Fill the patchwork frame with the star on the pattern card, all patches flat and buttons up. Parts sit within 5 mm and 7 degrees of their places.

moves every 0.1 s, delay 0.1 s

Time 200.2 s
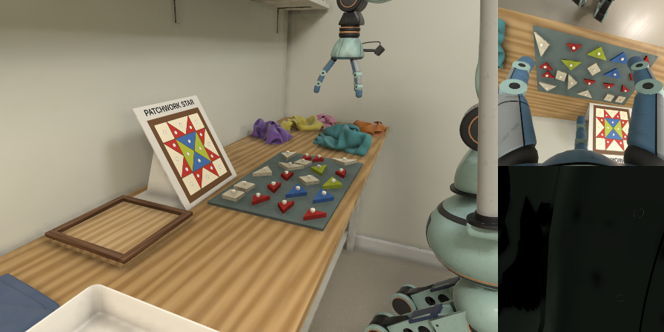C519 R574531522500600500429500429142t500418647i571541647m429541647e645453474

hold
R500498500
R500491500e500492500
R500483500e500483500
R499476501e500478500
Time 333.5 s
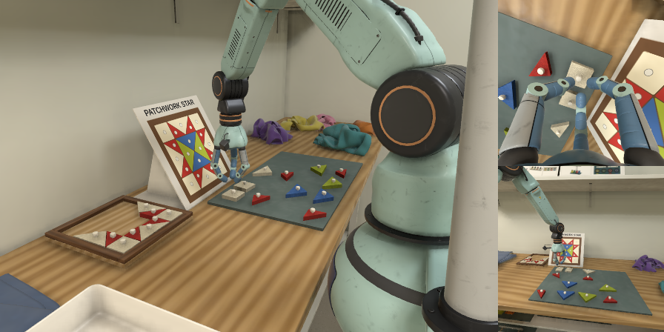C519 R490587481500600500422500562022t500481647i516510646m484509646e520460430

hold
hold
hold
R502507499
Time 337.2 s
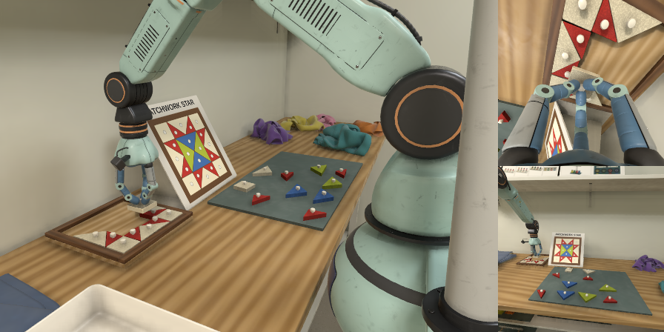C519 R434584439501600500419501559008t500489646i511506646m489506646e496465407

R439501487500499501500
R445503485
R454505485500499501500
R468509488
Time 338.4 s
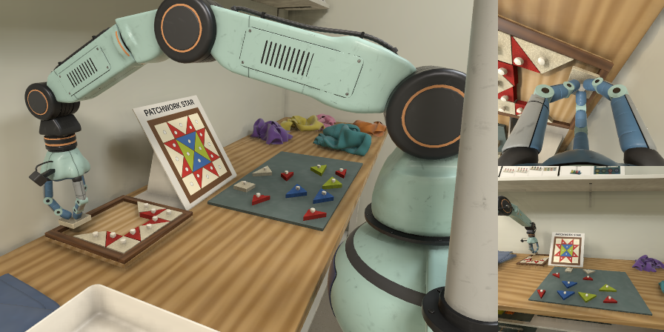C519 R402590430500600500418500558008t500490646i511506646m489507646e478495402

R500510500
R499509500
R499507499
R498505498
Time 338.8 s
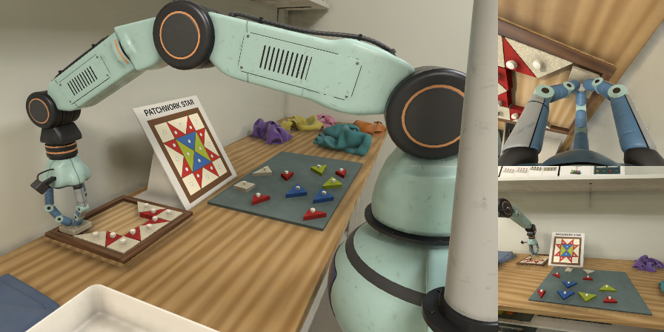C519 R402594430500600500418500557008t500490646i511506646m489507646e477497402

R498504498
R498503498
R499502499
hold
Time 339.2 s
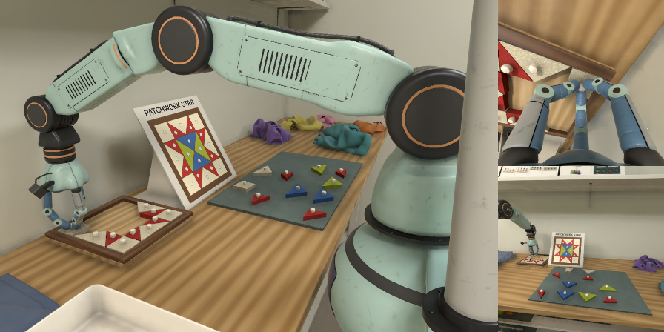C519 R401595429500600500418500557008t500490646i511506646m489507646e477499402

hold
Rt500503499i494498498m505497498
Rt500501499i498499499m502499499
Rt500499500i501501500m499501500
Rt500497500i503502500m497502500
Rt500495500i505503500m496503500
Rt500493500i505503500m495503500
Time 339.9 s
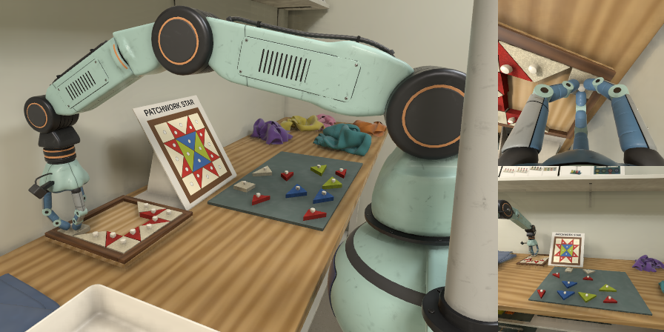C519 R401595429500600500418500557011t500488646i512507646m487507646e477499402

Rt500495500m497501500
hold
R500499500
R500492500
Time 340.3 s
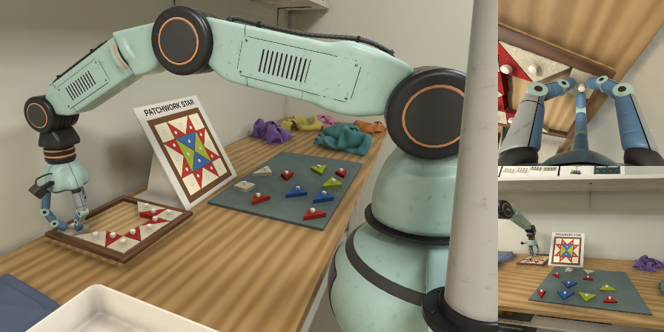C519 R401595429500600500418500557022t500481646i516509646m483509646e477499402

R501484501500500501500
R506480503500499501500
R513480505500497500500
R525483510500494500500
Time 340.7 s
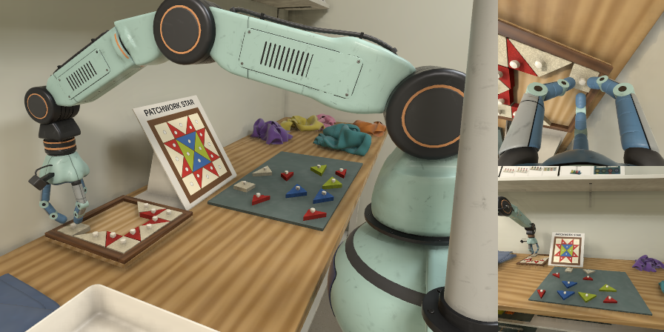C519 R402590430499600500418499557022t500481646i517510646m483509646e478494402

R537487514500491500500
R548492516500488499500
R556497517500486499500
R559500517500486499500
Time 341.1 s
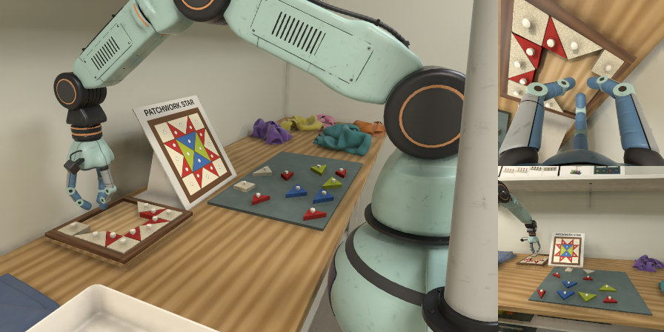C519 R417584435499600500411499546022t500481646i517510646m483509646e486477405

R559500516500486499500
R559500515500486499500
R559500515500486499500
R559500516500486499500
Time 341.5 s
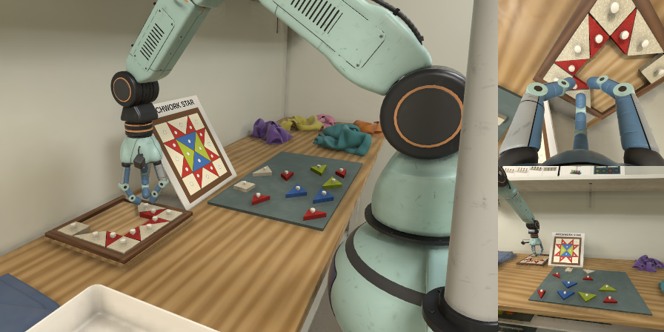C519 R443584441499600500403499526022t500481646i517510646m483509646e499463408

R559500518500486499500
R558500519500486499500
R558500522500486499500
R555500525500486499500
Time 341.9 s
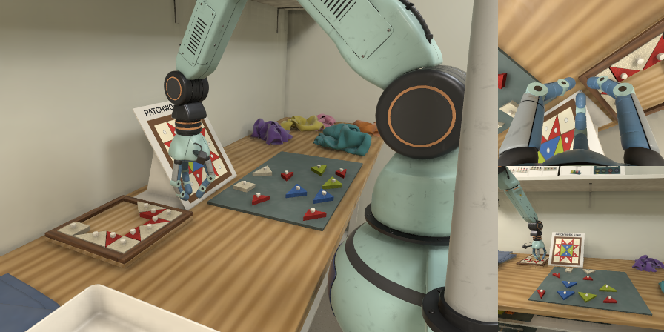C519 R469584449499600501400499505022t500481646i517510646m483509646e511454412

R554500529500486499500
R550501533500486499500
R546501536500486499500
R539502535500488499500
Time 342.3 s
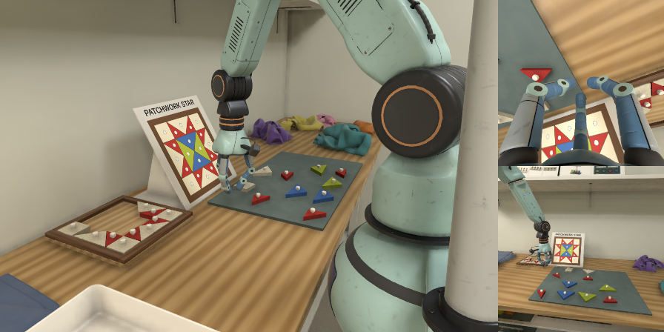C519 R493584460499600500401499483022t500481646i517510646m483509646e522451419

R531504532500490499500
R521509524500492499500
R512512516501495499500
R505509508
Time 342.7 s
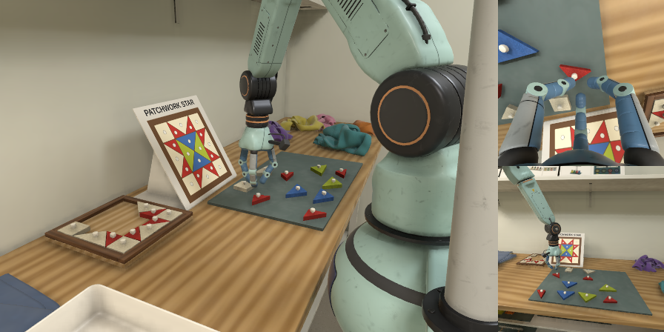C519 R507586473499600499405499468022t500481646i517510646m483509646e528453427

hold
hold
hold
R499506499
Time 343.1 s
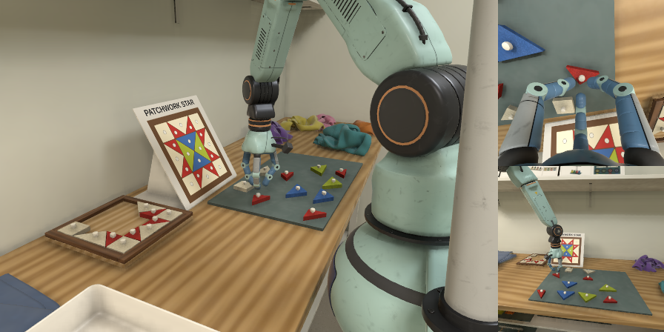C519 R509589475500600500406500467022t500481646i517510646m483509646e528455429

R499512499
R499515499
R500513500
R500510500
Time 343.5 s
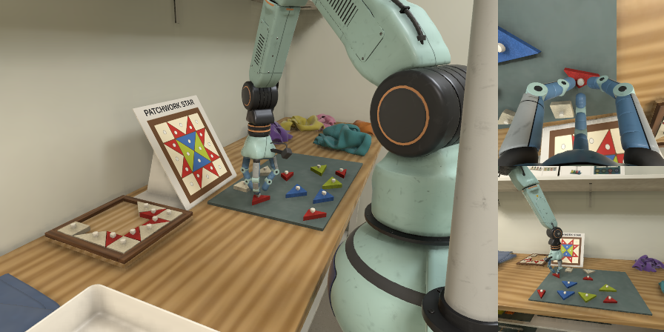C519 R508593475500600500406500467022t500481646i517510646m483509646e527457431

R500506500
hold
hold
hold
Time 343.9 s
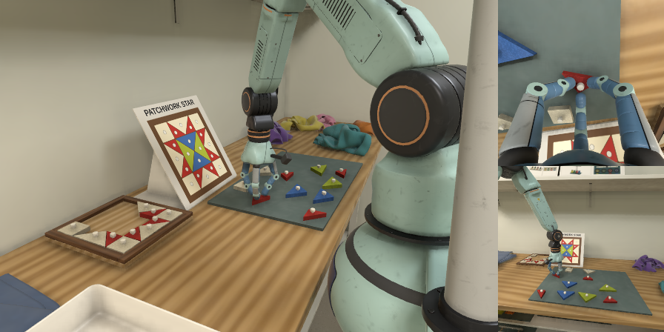C519 R508596475500600500406500467022t500481646i517510646m483509646e526459433

Rt500504500i496498500m504498500
hold
Rt500505500i496498500m504498500
Rt500505500i496498500m504498500
Rt500504500i496498500m504498500
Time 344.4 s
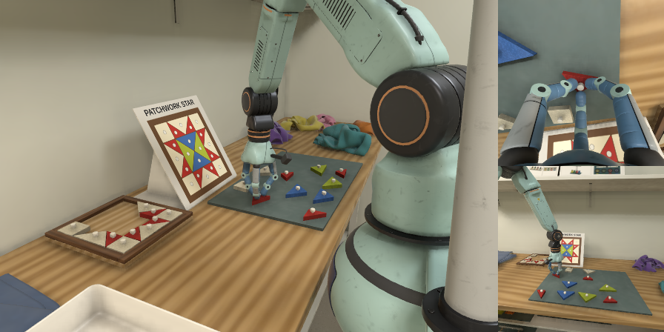C519 R508596475500600500406500467014t500486646i513508646m487507646e526459433

Rt500505500i496497500m504498500
Rt500499500i496497500m501500500
Rt500503499i496498498m504498498
Rt500505496i493496495m508496495
Rt500504498i496498497m505497497
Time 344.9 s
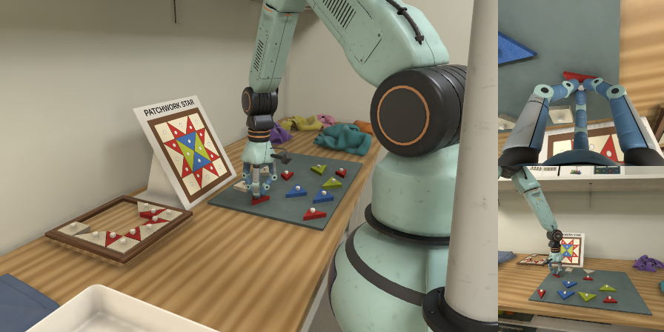C519 R508596475500600500406500467008t500488647i510506647m489506647e526459433

R500496500
R500487500
R497481498
R492480496500501500500
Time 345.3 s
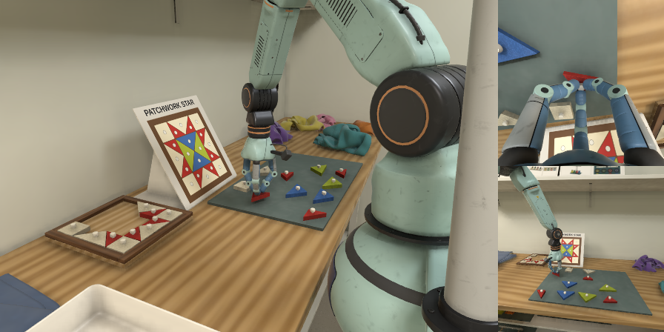C519 R508592475500600500406500467008t500489646i511506646m490506646e527457431

R482482490500502500500
R471486483500503500500t500504498i495497497
R460490476499504500500
R453495471500505500500m505497497
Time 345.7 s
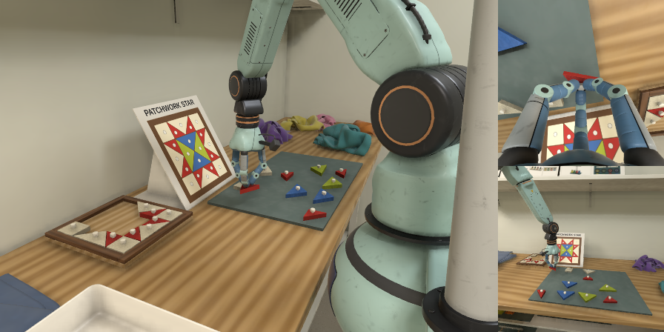C519 R498585469500600501405500470007t500489646i510506646m489506646e525453425

R449498467500506500500m506497497
R449500465500506500500t500505498i494497497
R449500465499505500500m506496497
R448500464499506501500
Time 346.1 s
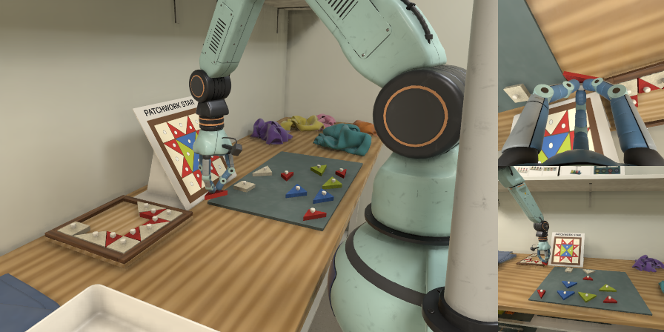C519 R476584456501600501402501478007t500489646i510506646m490506646e515453417

R448500466500506501500
R447500468500506501500
R444501470500506501500
R443501472499506501500
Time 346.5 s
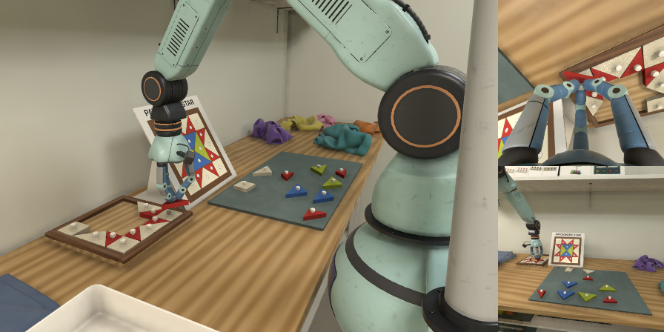C519 R453584441500600501401501487007t500489646i510506646m489506646e504458409

R444500475499505501500
R443500478500505501500
R445501482500505501500
R451502487500505501500
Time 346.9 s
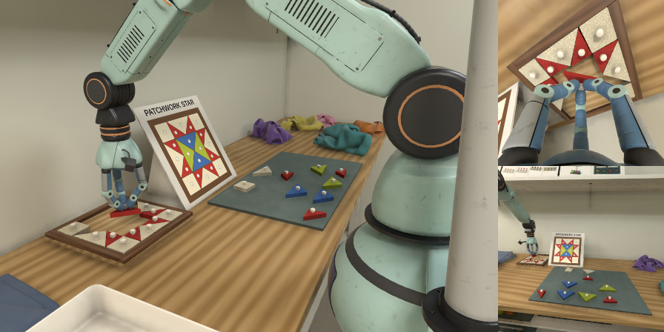C519 R428584431501600500400501495007t500489646i510506646m489506646e492468404

R461506491500504501500
R475511495
R487511498500501501500
hold
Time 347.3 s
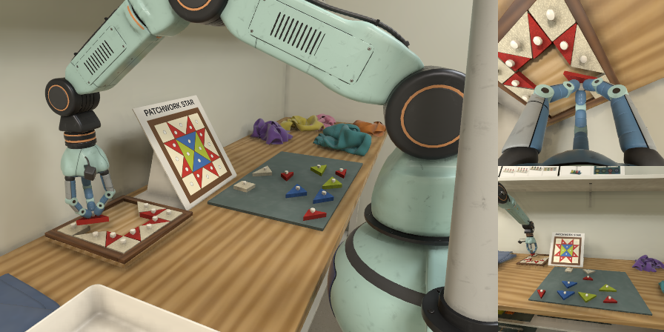C519 R413587428500600500400500500007t500489646i510506646m489506646e484480401

R499501500
hold
hold
R500504501500498500500
R499508501500497500500
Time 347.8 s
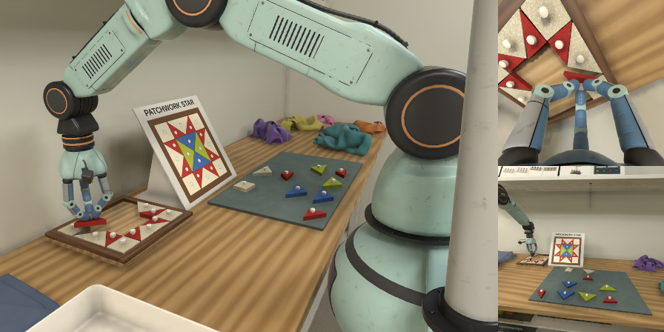C519 R412588428500600500400500500007t500489646i510506646m489506646e483482401

R499511500
R500511500500499500500
R500509499
R499507499
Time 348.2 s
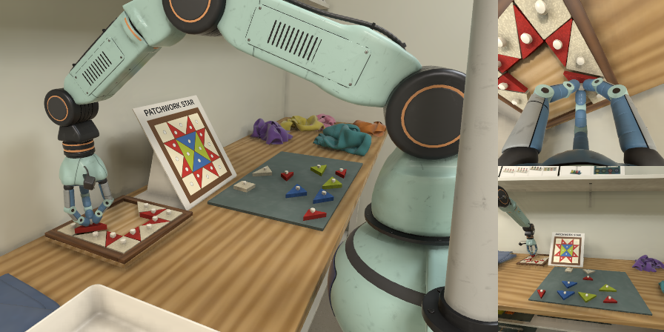C519 R412592428500600500400500497007t500489646i510506646m489506646e482484402

R498505498
R497504497
R498503498
R499502500
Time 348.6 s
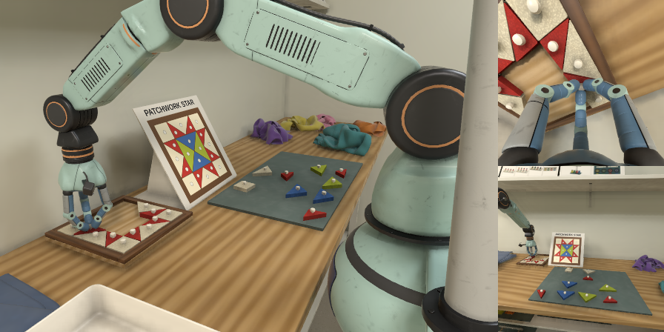C519 R411595427500600500400500497007t500489646i510506646m489506646e481486402

R500501500
R500501500
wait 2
Rt500503499i496497498m505498498
Rt500501499i499499499m502499499
Rt500499500i501501500m499500500
Rt500497500i503502500m497502500
Rt500495500i504503500m495503500
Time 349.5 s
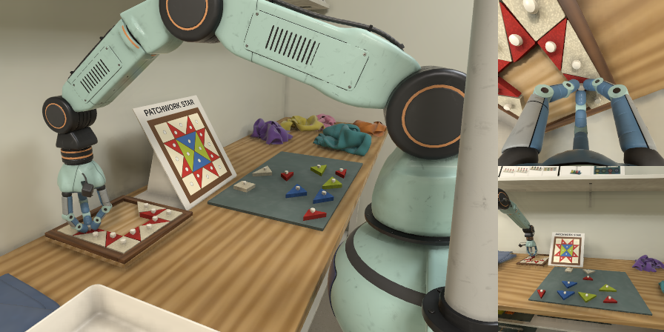C519 R411595427500600500400500497009t500488646i511507646m489506647e481487402

Rt500493500i506503500m494504500
Ri504502500m496503500
Rm498501500
R500498500
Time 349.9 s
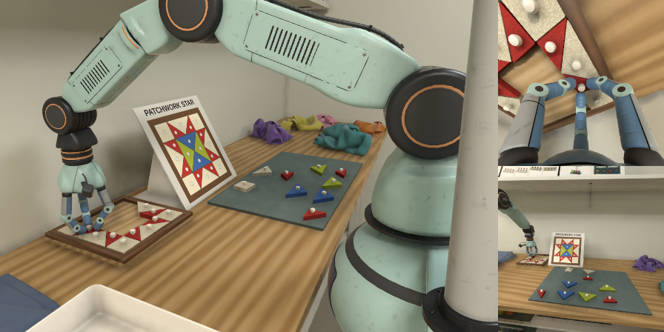C519 R411595427500600500400500497021t500482646i516510646m484509646e481487402

R500491500
R501484500
R506480500500501500500
R514480500500502500500
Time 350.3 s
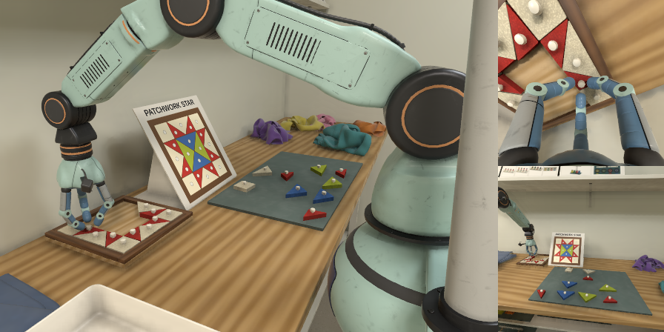C519 R411592427500600500400500497023t500481646i517510646m483509646e481485401

R527484501500504500500
R539488504500506500500
R550493511499507499500
R556498517499508499500
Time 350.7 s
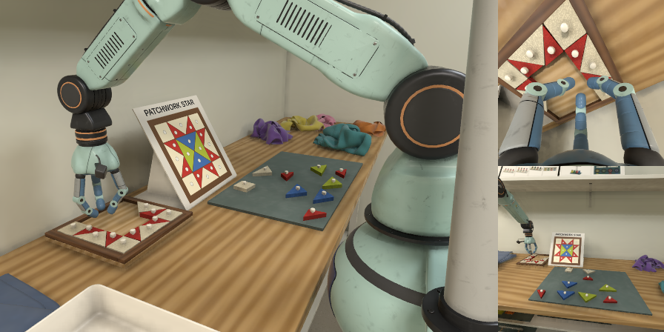C519 R422585428499600501400499503023t500481646i517510646m483509646e489472401

R557500524500509499500
R555500529500510499500
R551500532500509499500
R549500536500509499500
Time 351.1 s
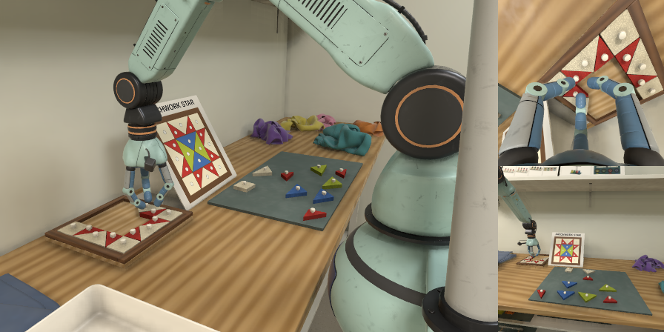C519 R446584437499600500401499516023t500481646i517510646m483509646e500460406

R546500539500509499500
R545500542500509500500
R542500543500509500500
R542500546500509499500
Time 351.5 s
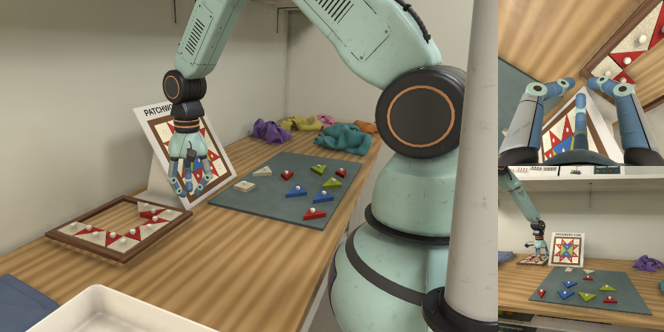C519 R467584453499600500404499530023t500481646i517510646m483509646e510456415

R539500547500509499500
R536501549501510499500
R534501551501510499500
R531500552501509499500
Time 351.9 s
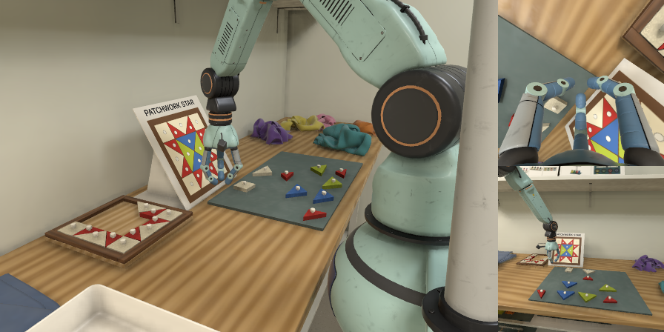C519 R485584473499600499410500543023t500481646i517510646m483509646e518457425

R525502547501508500500
R519505540500506500500
R513509529500505499500
R507512518
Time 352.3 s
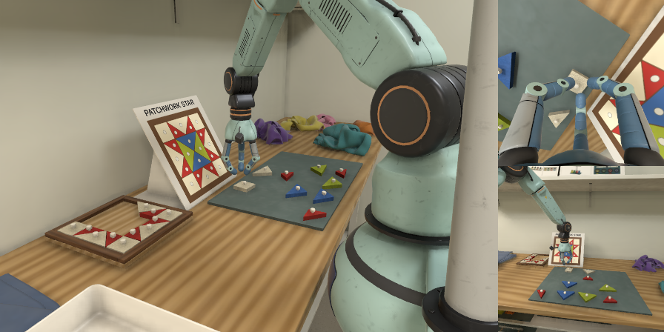C519 R497585493499600499415500553023t500481646i517510646m483509646e524463436

R503509508501501500500
hold
hold
hold
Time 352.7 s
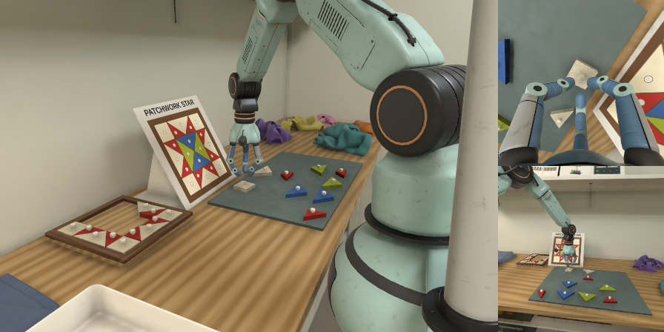C519 R499589498500600499417500556023t500481646i517510646m483509646e525467439

R499507500
R499513500
R499515500
R500514499
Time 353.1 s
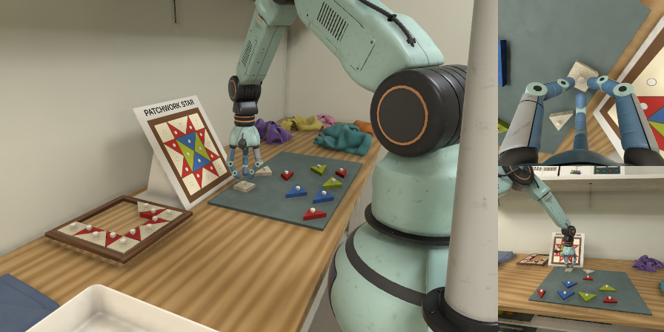C519 R499591498500600500417500556023t500481646i517510646m483509646e524469440

R500511499
R500506500
R500503500
R500501500
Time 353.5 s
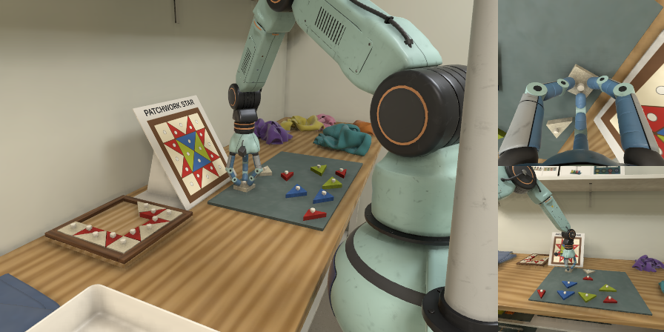C519 R499596498500600500417500555023t500481646i517510646m483509646e523471442

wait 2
Rt500504500i497498500m504498500
hold
Rt500504500i497498500
Rt500504500i496498500m504498500
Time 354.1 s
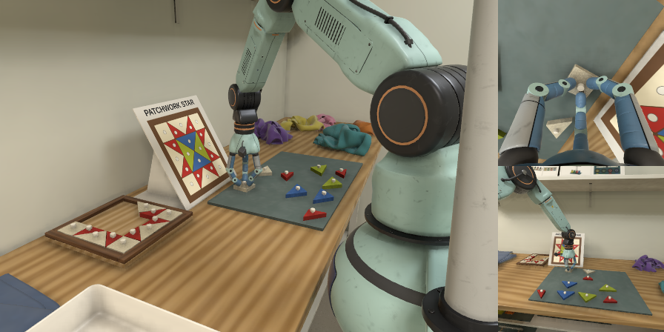C519 R499596498500600500417500556018t500484646i515509646m485508646e523471442

Rt500504500i497498500m504498500
Rt500504500i496498500
Rt500499500i496498500m504498500
Ri498499500m499500500
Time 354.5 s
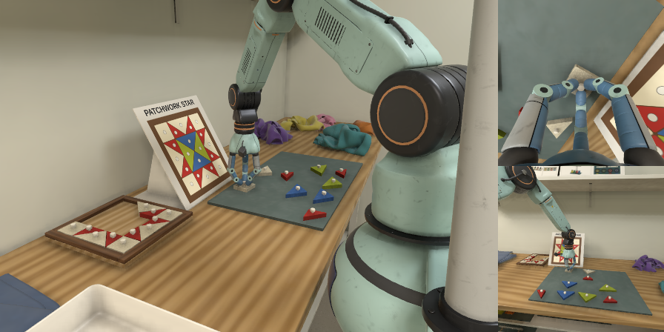C519 R499596498500600500417500556010t500487647i511507647m489506647e523471442

Rt500504498i497498498m504498498
Rt500507497i494496496m507496496
R500496500
R500488500
R500481497501500500500t500505498i494497497
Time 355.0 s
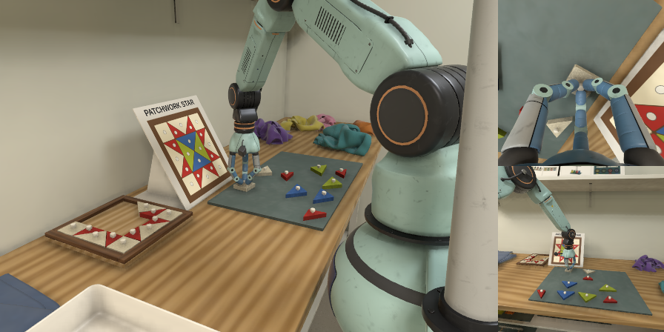C519 R499595498500600500417500556008t500488646i510506646m490506646e523471442

R499479491
R497482480
R494485466499499499500
R490489455499498499500
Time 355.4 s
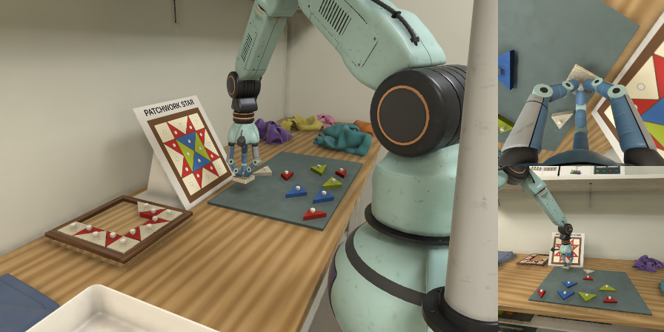C519 R498587492500600501417500555008t500488646i510506646m490506646e524464436

R484494447500498500500
R478498444500498500500
R472499445499498500500
R467500447499498500500
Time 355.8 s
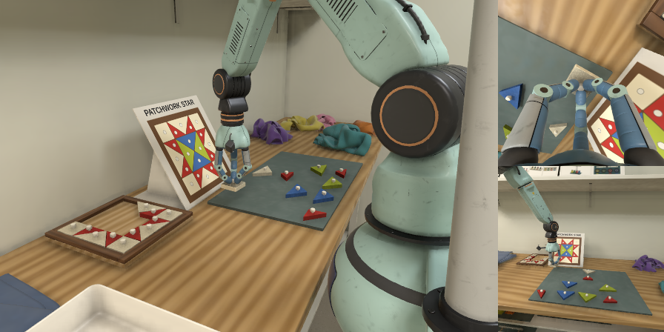C519 R489584469501600501415500553008t500488646i510506646m490506646e521455424

R462500451499498500500
R457500458499498500500
R451500462499498501500
R446500470500498501500
